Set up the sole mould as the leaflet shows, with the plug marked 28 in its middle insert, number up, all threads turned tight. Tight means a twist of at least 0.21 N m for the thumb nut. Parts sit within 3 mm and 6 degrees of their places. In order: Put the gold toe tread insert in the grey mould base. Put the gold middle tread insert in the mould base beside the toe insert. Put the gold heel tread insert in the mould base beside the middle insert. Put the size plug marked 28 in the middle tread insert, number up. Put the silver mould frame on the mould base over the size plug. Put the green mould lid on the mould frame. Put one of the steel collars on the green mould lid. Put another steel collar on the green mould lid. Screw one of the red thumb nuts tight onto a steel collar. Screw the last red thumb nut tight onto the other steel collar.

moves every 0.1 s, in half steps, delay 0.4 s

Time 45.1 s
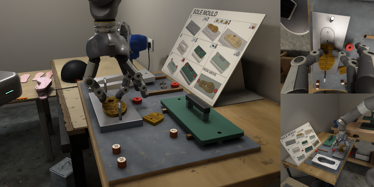C521 R477566424500600500594500534026t500475676i530599675m500525679r470598675e395443427

R500500500t500497500
Rm500501500
R500498500
R505488497500502500500
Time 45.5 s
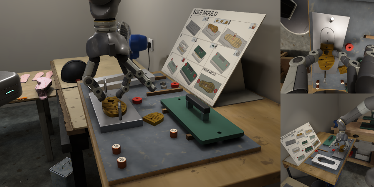C521 R477566424500600500594500534033t500471676i530621660m500527678r470621660e395443427

R513480491500506500500i500503497
R530482479500528500500
R547486470500550500500
R552492467500562500500
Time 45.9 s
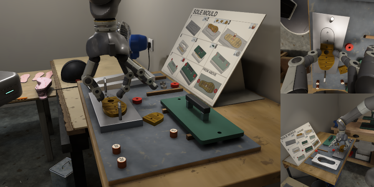C521 R478565424500600500594500533035t500470676i530622659m500528678r470624657e395443427

R552496467500566500500e542518506
R552498467499566498500i500504496
R553500468499564498500
R552502467499564498500
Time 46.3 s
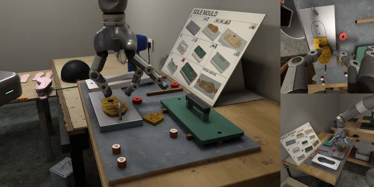C521 R487562418499600500600501501035t500470676i530622659m500528678r470624657e400445426

R551502465500564500500
R552504467500558500500
R547508470499546498500
R532512480499526498500
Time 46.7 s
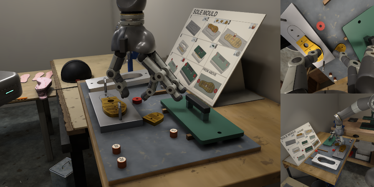C521 R498562411500600500588500452035t500470676i530622659m500528678r470624657e411450428

R515514490
R504510495
hold
hold
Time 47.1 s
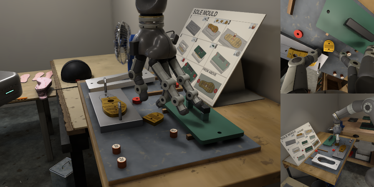C521 R508563405499600500566501425035t500470676i530622659m500528678r470624657e420456427

hold
R501508502
R501516502
R498522501
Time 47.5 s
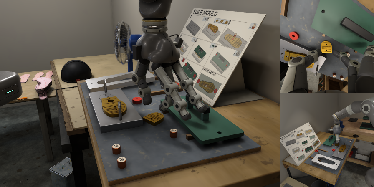C521 R509565404500600500566500425035t500470676i530622659m500528678r470624657e421457427

R498522501
R500520500
R500516500
R499510498
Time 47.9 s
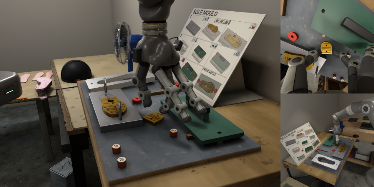C521 R509568405500600500566500425035t500470676i530622659m500528678r470624657e421458427

R499506498
hold
hold
hold
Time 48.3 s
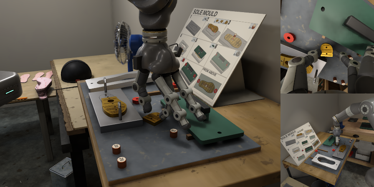C521 R509571404500600500566500425035t500470676i530622659m500528678r470624657e423459427

Rt500505500i500502498m500496500
hold
Rm500496500
Rt500504500i500503497m500496500
Rt500504500m500496500
Rt500504500m500496500
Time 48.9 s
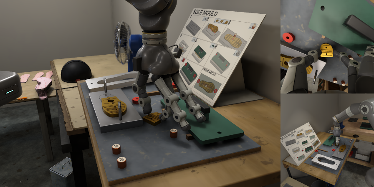C521 R509572404500600500566500425032t500471676i530622660m500526678r470624657e423459427

Rt500504500m500496500
Rt500501500m500501500
Rt500505498i500503497m500491497r500498502
Rt500511496i500499501m500481493r500494505
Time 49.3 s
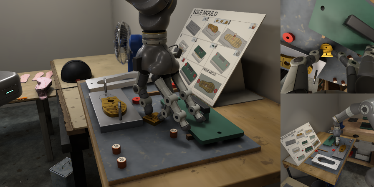C521 R509572404500600500566500425023t500476676i530621661m500522678r470624657e423459427

Rt500517493i500495504m500473488r500493506
Ri500493505r500492506
Ri500492506r500492506
Ri500492506r500492506
Ri500492505r500492505
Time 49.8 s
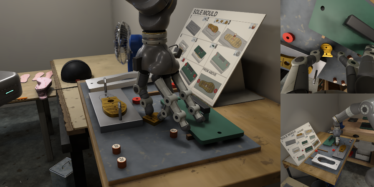C521 R509572404500600500566500425021t500477676i530619662m500522678r470621660e423459427

Ri500494504r500492505
Ri500497502r500492505
R499496503i500494504r500492505
R500480500r500492505
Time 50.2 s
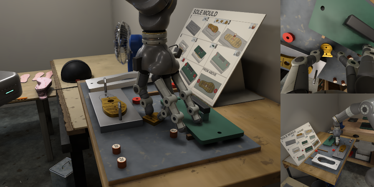C521 R509572404500600500566500425021t500477676i530612667m500522678r470612667e423459427

R496462502i500496503r500492504
R487450509500494500500
R474448523500484500500t500511496m500481493r500495502
R457464542501460502500t500513495i500501499m500479492
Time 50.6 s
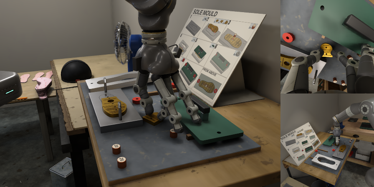C521 R509571405500600500566500425021t500477676i530609670m500522678r470603672e422458427

R442484552501440502500t500515494m500476490
R437494555500432500500t500517493i500502499m500474488
R437496555498430501500i500498501
R438498557499430503500
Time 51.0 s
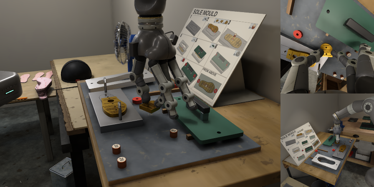C521 R505561408501600500573499432021t500477676i530606672m500522678r470596676e414452428

R438500557501430502500i500498501
R437500555501432502500i500498501
R439500554501438502500
R448500547501462502500i500497501
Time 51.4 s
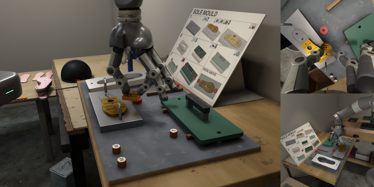C521 R491560421500600499598499478021t500477676i530606671m500521678r470595676e401445429

R462504535501484502500
R480512518i500497501
R494516506i500495502
R500512500
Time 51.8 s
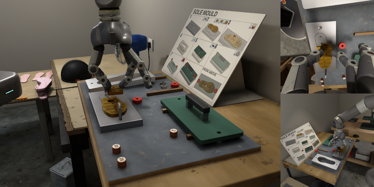C521 R477560433500600500596500526021t500477676i530603673m500521678r470595676e390441431

R500502500i500495502
hold
hold
R500504500501498502500t500520491i500501500m500468485r500501499
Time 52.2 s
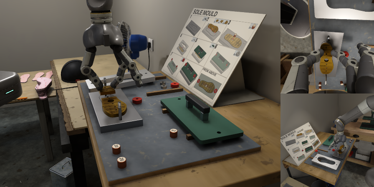C521 R473563436500600500595500530021t500477676i530599674m500521678r470595676e390441431

R500510500503494501500t500531484i500502499m500453472r500503499
R500510500t500536481i500501500m500448466r500502499
R499508498t500536480i500499500r500500501
R500508500m500447465r500498501
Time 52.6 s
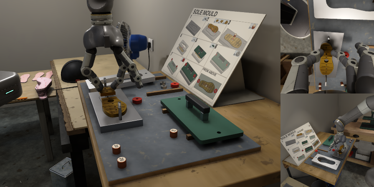C521 R473563436499600500595501530021t500477676i530595676m500521678r470595676e391441431

R500508500i500498501
hold
hold
hold
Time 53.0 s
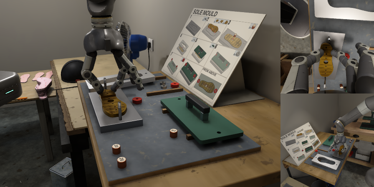C521 R473566436499600501595500532021t500477676i530595676m500521678r470596676e392442431

R500502500
R498506501
R498508501
hold
hold
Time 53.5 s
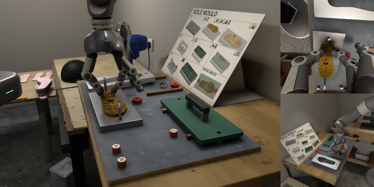C521 R473566436499600501595500532021t500477676i530595676m500521678r470595676e392442431

R500504500t500533483i500503499m500451470r500503499
R500500500t500519491i500514492m500470485r500514492
Rt500502498i500517491m500494497r500517491
Rt500495500i500520487m500504500r500526482
Ri500518487r500518487
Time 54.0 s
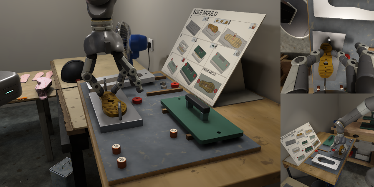C521 R473567436500600501595500532021t500477676i530595676m500521678r470595676e392442431

Rt500495501i500513489m500506501r500512490
Rt500497501m500503501
Rt500490504i500504497m500510503
Rt500470507m500530506
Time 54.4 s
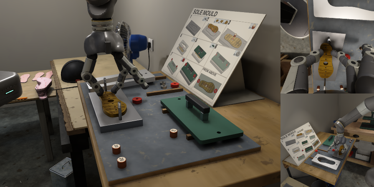C521 R473567436499600501595500532025t500475675i530616664m500523678r470619661e392442431

Rt500449504m500551503
Rt500444497m500554497
Rt500460494m500539494
Rt500478494
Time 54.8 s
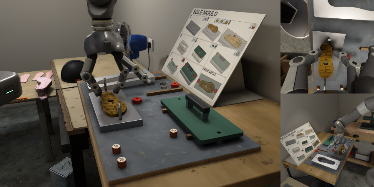C521 R473567436499600501595500532047t500465679i530625656m500535681r470624657e392442431

Rt500489496
Rm500502499
Rt500500499m500496500
R500494500t500510499m500488499
